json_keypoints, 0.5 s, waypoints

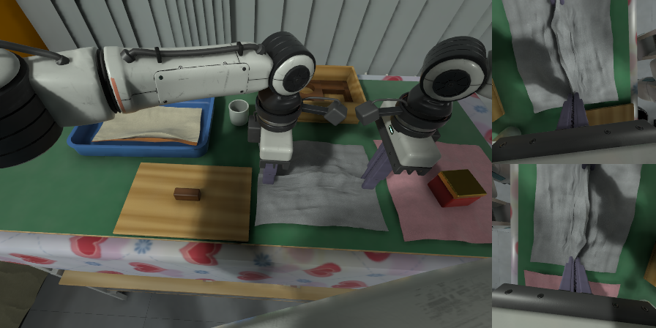R 355 -327 28, 0 0 -100, 96 -28 0, 2. L 413 -125 28, 1 0 -100, -96 28 0, 2. Base. Head -12 53. Camera 141 -15 458, 58 -13 -80, -22 -98 0
{"right": {"points": [355.2, -326.7, 147.7, 344.5, -323.7, 27.7, 366.1, -330.0, 27.8]}, "left": {"points": [411.9, -125.2, 147.7, 401.8, -121.6, 27.6, 423.3, -128.0, 27.7]}, "base": [0.0, 0.0, 0.000], "head": [-0.217, 0.930]}

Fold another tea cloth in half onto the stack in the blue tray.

{"right": {"points": [355.6, -326.7, 150.8, 344.7, -323.9, 30.9, 365.7, -330.0, 30.8]}, "left": {"points": [412.7, -124.5, 150.7, 402.3, -120.8, 30.7, 423.5, -127.1, 30.7]}, "base": [-0.4, 0.2, 0.000]}
